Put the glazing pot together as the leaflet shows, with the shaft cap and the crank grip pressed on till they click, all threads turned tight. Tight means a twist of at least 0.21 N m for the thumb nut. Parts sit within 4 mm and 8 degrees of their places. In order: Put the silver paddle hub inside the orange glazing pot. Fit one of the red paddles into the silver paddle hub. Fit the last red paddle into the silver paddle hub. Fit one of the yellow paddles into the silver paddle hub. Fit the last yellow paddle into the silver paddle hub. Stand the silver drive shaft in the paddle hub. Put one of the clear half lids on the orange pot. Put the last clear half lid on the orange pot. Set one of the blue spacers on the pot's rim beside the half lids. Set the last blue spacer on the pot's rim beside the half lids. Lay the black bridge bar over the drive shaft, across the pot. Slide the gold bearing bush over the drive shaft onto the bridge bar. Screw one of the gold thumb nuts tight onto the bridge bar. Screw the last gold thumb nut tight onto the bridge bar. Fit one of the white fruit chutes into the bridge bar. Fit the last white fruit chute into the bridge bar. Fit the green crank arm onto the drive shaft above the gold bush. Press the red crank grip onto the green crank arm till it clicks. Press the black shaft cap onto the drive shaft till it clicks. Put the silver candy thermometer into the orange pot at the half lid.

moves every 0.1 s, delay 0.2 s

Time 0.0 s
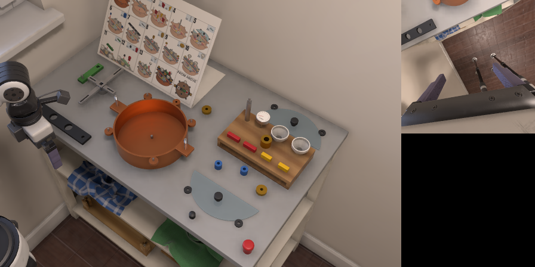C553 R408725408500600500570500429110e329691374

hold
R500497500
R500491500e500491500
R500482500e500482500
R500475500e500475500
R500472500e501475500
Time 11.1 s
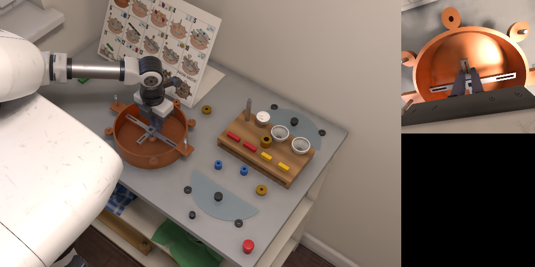C553 R469776465500600499580500440014e383699445

hold
R500500500500500500512
hold
hold
hold
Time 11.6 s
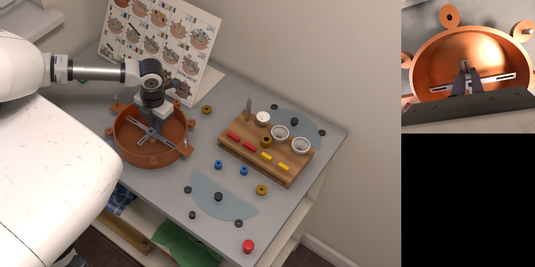C553 R469777465500600499580500440014e383699445

hold
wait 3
R500491500
R501481499500498500500
R511471497500491500500
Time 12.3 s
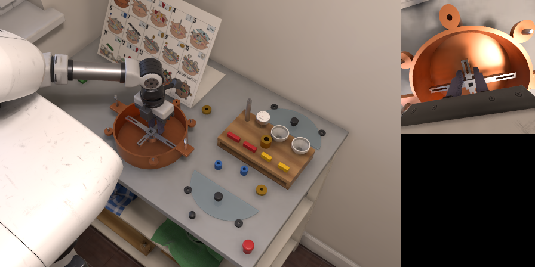C553 R469774465500600499580500440026e383699445

R523467495500482500500
R538472492500472500500
R547481490500464500500e542495522
R554489489500459500500
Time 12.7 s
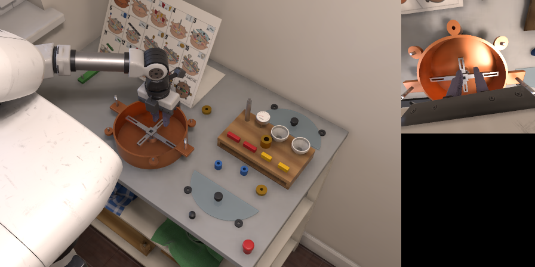C553 R477764463500600499592500460026e389693448

R555493489500458500500
R555495488500458500500
R554496488500457500500
R554497489501457500500
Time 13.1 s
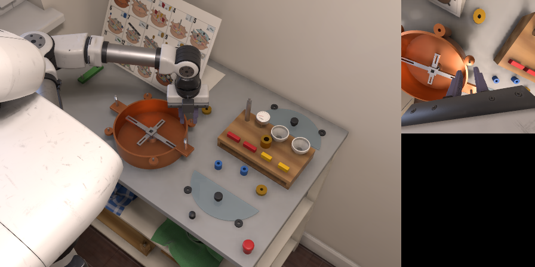C553 R499760459500600499599500516026e410692457

R553499489501459500500
R547504490500464499500
R538508492500470499500
R523511495500480499500
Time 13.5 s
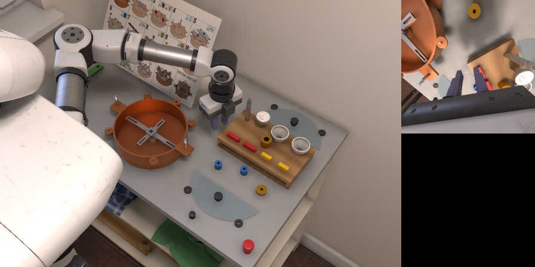C553 R520760454499600500575501566026e431691461

R512512497500490500500
hold
R501503500
hold
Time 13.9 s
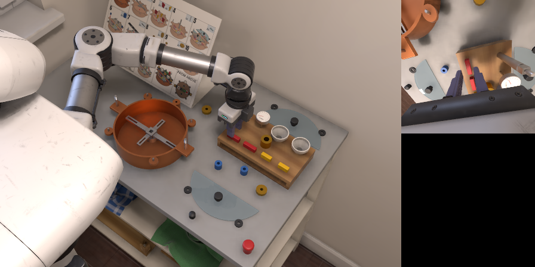C553 R526764453499600500562501579026e438693461

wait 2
R500509501
R499517501500501499500
R499521501
R499517501
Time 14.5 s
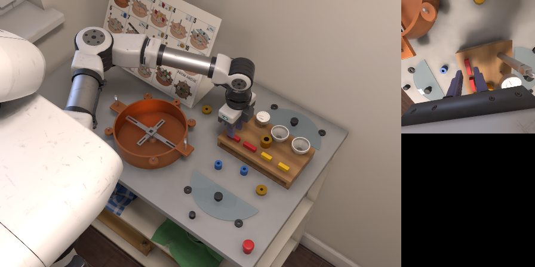C553 R526767453500600500562500578026e438695461

R500511500
hold
hold
R500499500501500500474
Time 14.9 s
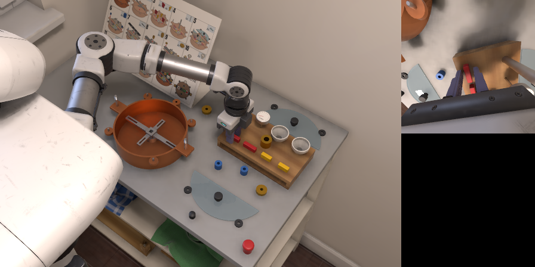C553 R526772453501600500562500578026e438697461

hold
hold
hold
hold
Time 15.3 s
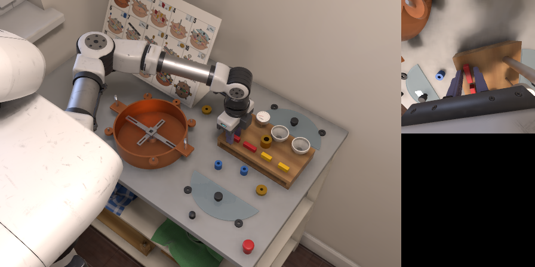C553 R526772453501600500562499578016e438697461

hold
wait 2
R500490500
R500479500
R500467500
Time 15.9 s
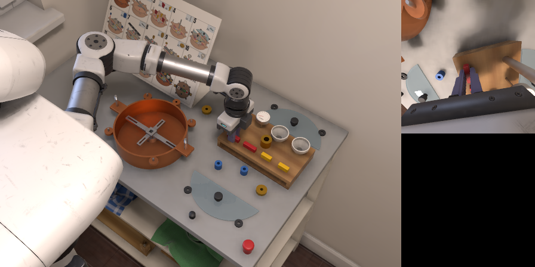C553 R526771453501600500562499578011e438696461

R497463500e495485499
R484467499
R469478497
R454489496499499500500
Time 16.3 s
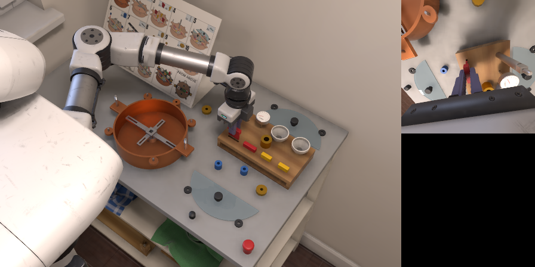C553 R524758453501600501562499578011e434690461

R446496495
R443500495
R443501494500499501500
R444502495
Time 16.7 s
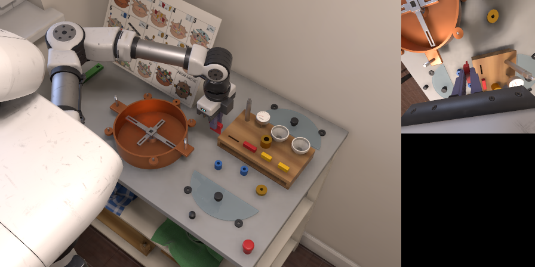C553 R504755451501600500562499579011e414688458

R447505495
R459513496499499500500
R474519497
R488521499
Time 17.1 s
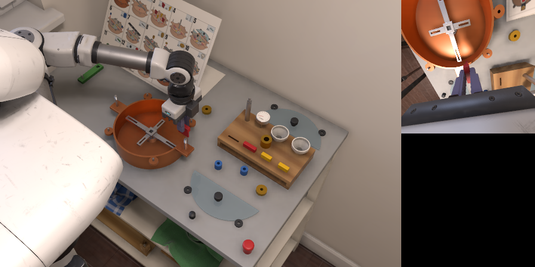C553 R485756449501600500561499579011e393688450

R497517500
R500510500
hold
hold
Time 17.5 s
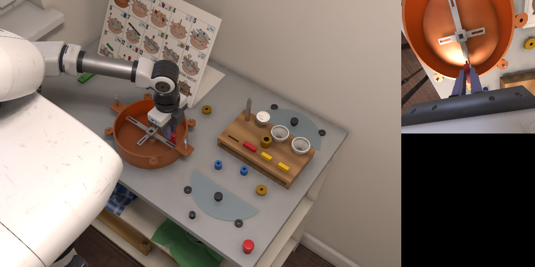C553 R480764448501600499560500580011e391691449

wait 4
R500502500
R500503501
R500506501
R500508500
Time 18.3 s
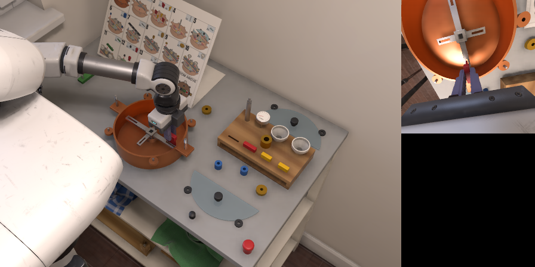C553 R480765449501600500560500580011e391691449

R500514500
R500517500
R500517500
R500514500
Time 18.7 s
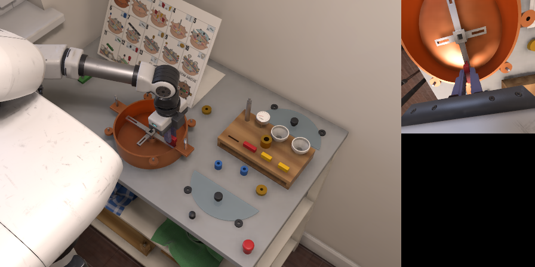C553 R480770449501600500560500580011e391694450

R500508500
hold
hold
R500500500500499500513
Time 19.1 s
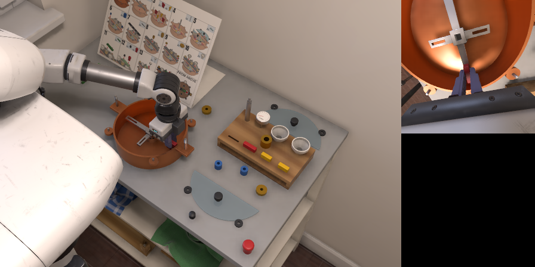C553 R480773449501600500560500580011e392696450

hold
hold
hold
hold
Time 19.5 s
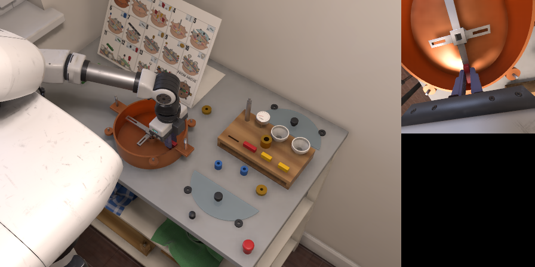C553 R480773449501600500560500580024e392696450

hold
R500492500
R502483500
R513475503
R526474507500501500503e525493511
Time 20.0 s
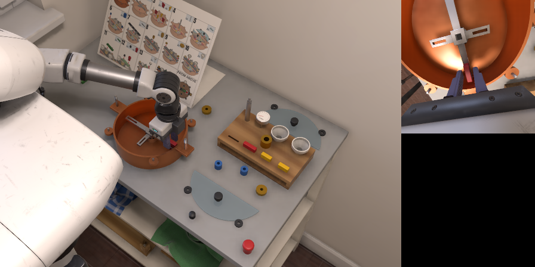C553 R480770449501600500560500580024e392694450

R540481510
R548489512
R553494509
R554495506501501500500
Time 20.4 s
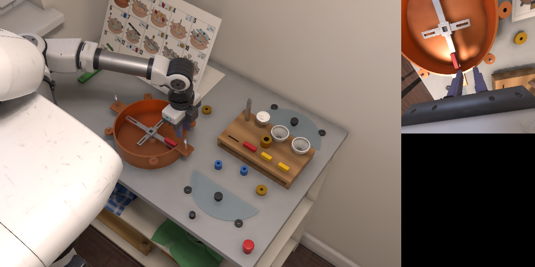C553 R494762452501600499560500580024e405692456

R554496498
R553496492
R552497486
R550498482
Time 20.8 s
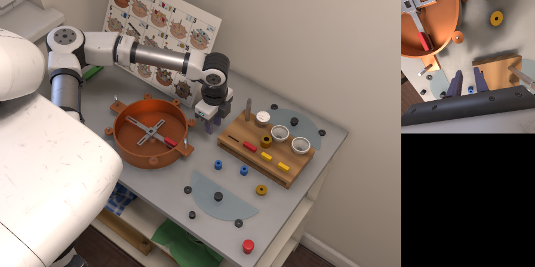C553 R516760453500600500561500579027e427692460

R544503481500501500500
R536508484
R523512490
R512512495
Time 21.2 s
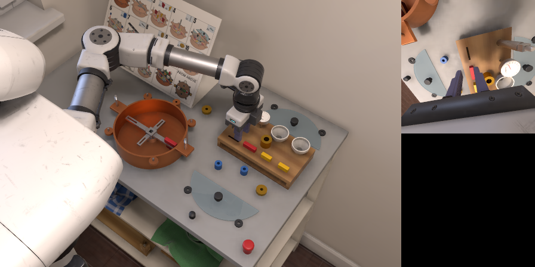C553 R535762445500600500562500579027e446693460

hold
hold
R500500500
hold
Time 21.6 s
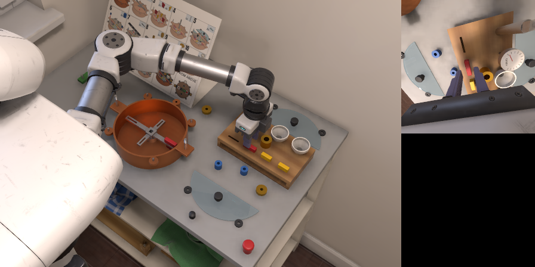C553 R537764444500600500562500579027e449694460

hold
R500509500
R500517500
R500520500
R500516501
R500510501
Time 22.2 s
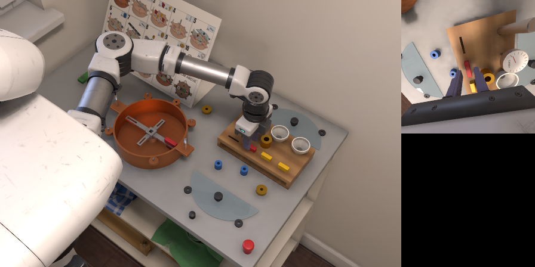C553 R537769444500600500562500579027e450697460

R500504500
hold
R500500500500501500473
hold
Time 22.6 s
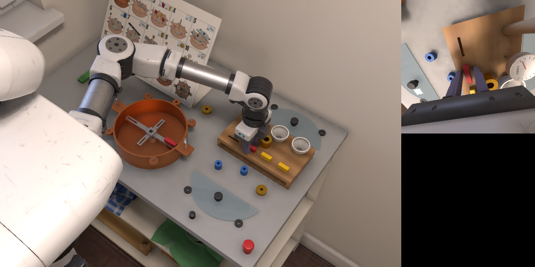C553 R537772444500600500562500579027e450698460

hold
hold
hold
hold
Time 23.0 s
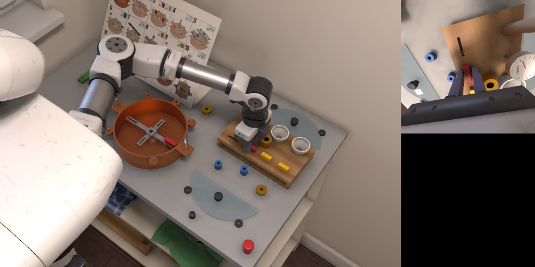C553 R537772445500600500562500578012e450698460

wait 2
R500490500
R499478500
R493466502
R485463504
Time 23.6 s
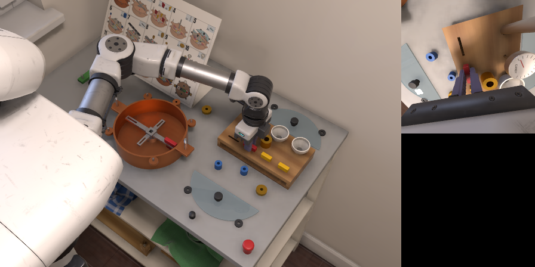C553 R537767445500600500562500578011e450696460

R469470510500499500500e468485502
R455480515e453491502
R446490518e444495500
R444495518e441497497
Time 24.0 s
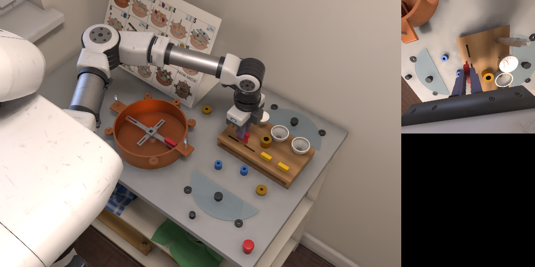C553 R523756449501600500562499579011e437690460

R443498517
R444498518500499501500
R444498518
R444498518
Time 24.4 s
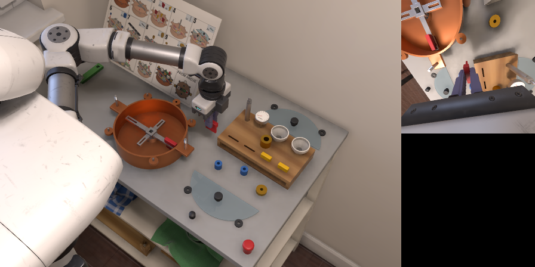C553 R501755456500600500561499579011e413689458

R443498518
R444498518
R444499518500499500500
R445501518
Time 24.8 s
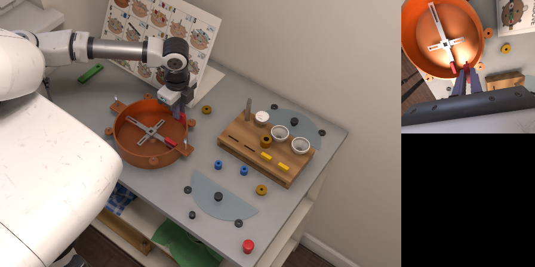C553 R480754462500600500561500579011e392688449

R446504518
R450509516
R459515514e474511478
R469521510
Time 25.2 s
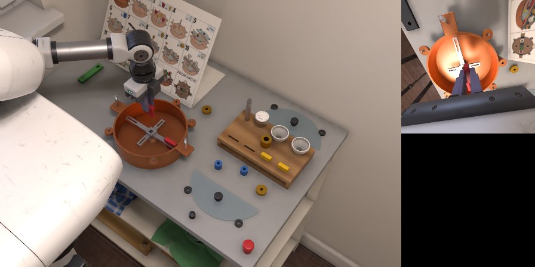C553 R459756469501600500560499580011e375689437

R481521506
R492517503
R498510501
hold
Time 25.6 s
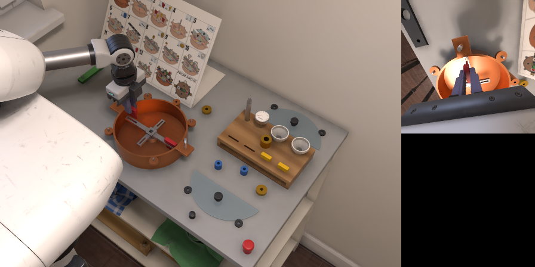C553 R450764472500600500560500580011e369694433

hold
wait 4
R500501499500499501500
R500503499
R500505499
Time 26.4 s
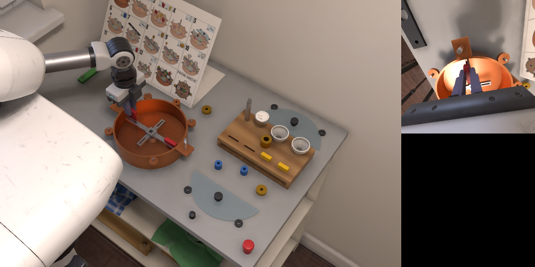C553 R450764471500600500560500580011e369694433

R500508500
R500513500
R500518500
R500518500
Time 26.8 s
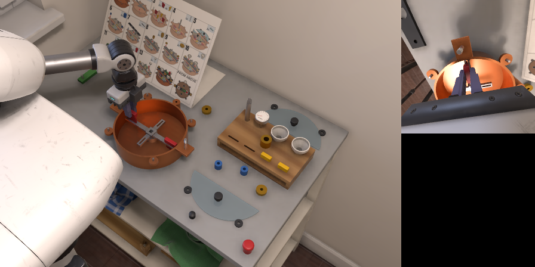C553 R450768471499600500560500580011e370695433

R500514500
R500507500
hold
hold
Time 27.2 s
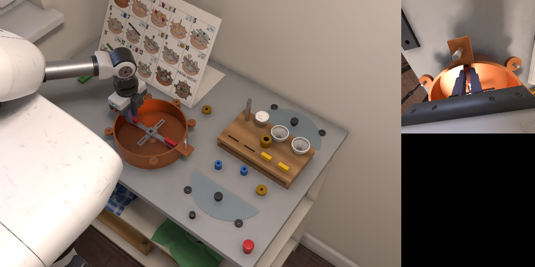C553 R450773471499600500560500580011e370698434

R500501500500500500513
hold
hold
hold
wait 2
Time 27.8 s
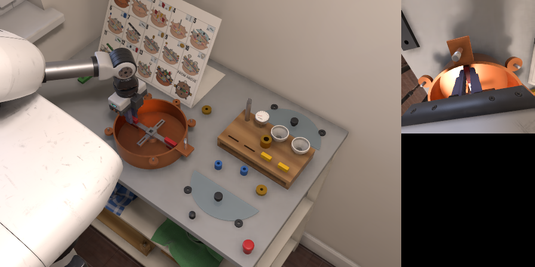C553 R450773471500600500560500580018e370698434

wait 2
R500490500
R502481499
R513473495
R527473489500500500503
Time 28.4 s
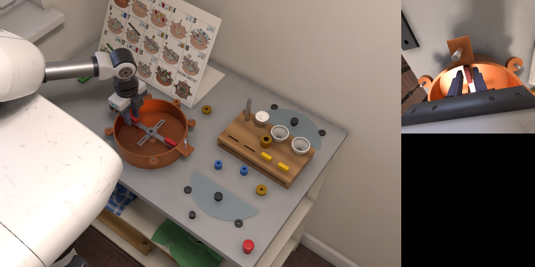C553 R450771471500600500560500580024e370696434

R541479483
R548488480
R552495478e537503529
R553497478e542504529
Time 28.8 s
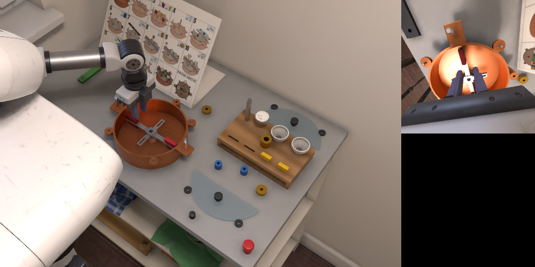C553 R462762467499600500560500580026e379692441

R553498478
R552498478500501500500
R552498478
R552498479
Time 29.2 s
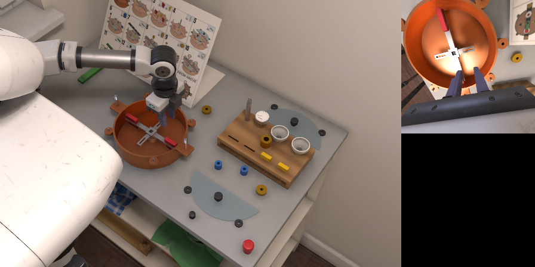C553 R483760458499600500560500580027e397693452

R552498479
R552498478
R552498478
R553498478500501499500
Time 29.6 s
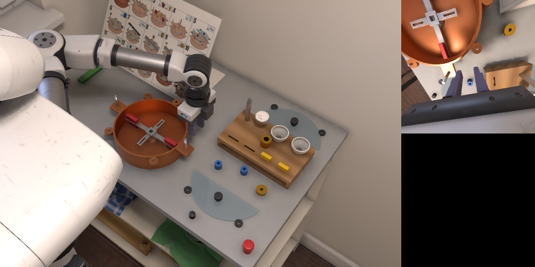C553 R507760448499600500560500580027e419692459

R553498478
R552498478
R552498479
R552498479
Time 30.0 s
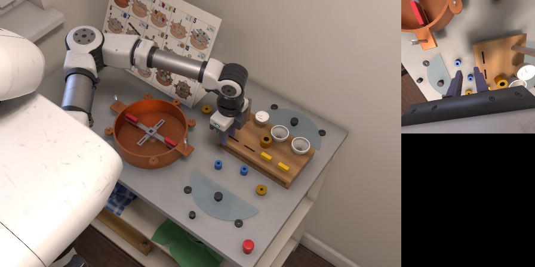C553 R528759440499600500561500579027e441692461

R552499478
R550502479
R544507481
R536512485
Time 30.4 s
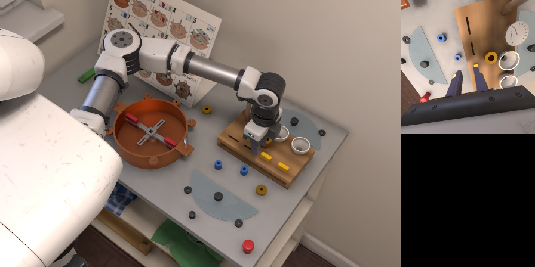C553 R546758432499600500561500579027e463693456

R523514491
R511514496e509511496
R503509499e503510499
Re500505500
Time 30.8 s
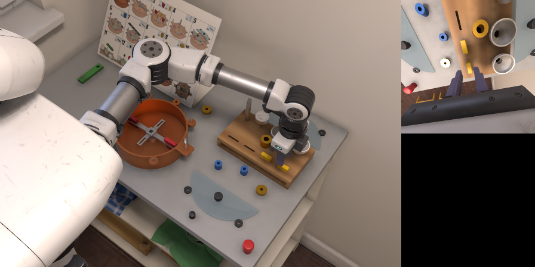C553 R559763427499600500561500579027e474696452

hold
hold
hold
hold
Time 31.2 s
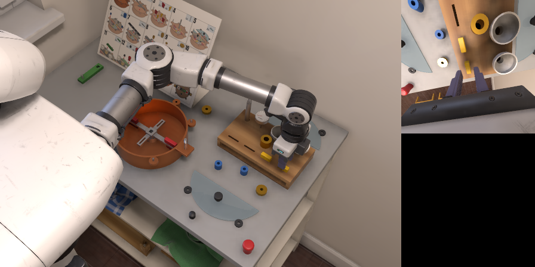C553 R560765427500600500561500579027e474698452

R500508501500501500500
R500517501500502500500
R499521500
R499518499
R500510500
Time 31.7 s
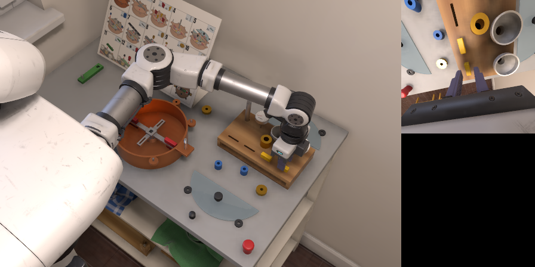C553 R560769427500600500562500578027e474700452

hold
hold
R500500500500500500473
hold
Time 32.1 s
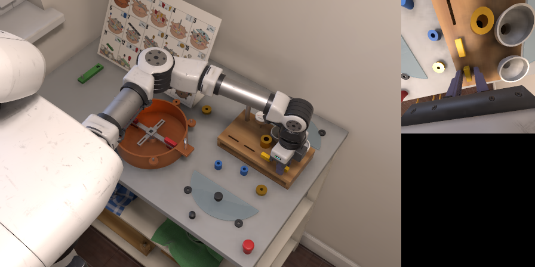C553 R560772427500600500562500578027e474701452

hold
hold
hold
hold
hold
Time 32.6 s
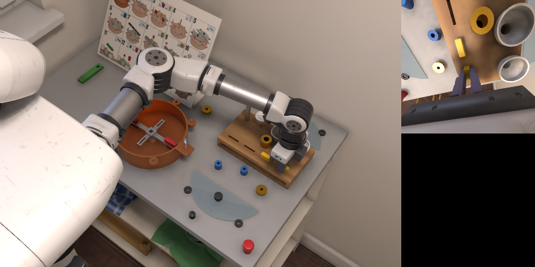C553 R560772427500600500562500578011e474701452

hold
R500491500
R499480500
R496468502500502500500
R489464505500505500500
R474469513500513500500
R460479519500520500500
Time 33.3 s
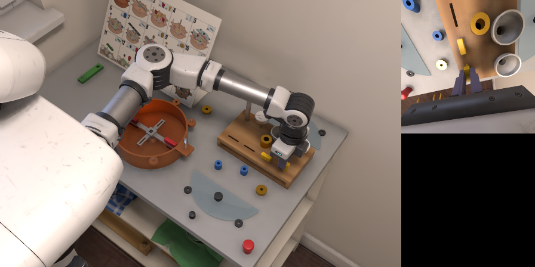C553 R559764427500600500564500577011e472696453

R451489523500524501500
R449494524500525501500
R449497524499526501500
R449498525499526501500
